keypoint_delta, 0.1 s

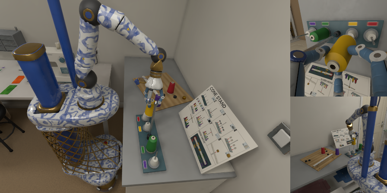R 83 526 550, -3 94 -33, 39 32 86, 39, tips 0 -27 146, 24 14 146, -24 13 146. Base. Camera 1603, 6 66 75, 100 -9 0

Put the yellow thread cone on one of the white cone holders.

R499506498503502510492494484t500510497i486493494m513493495 B500500500
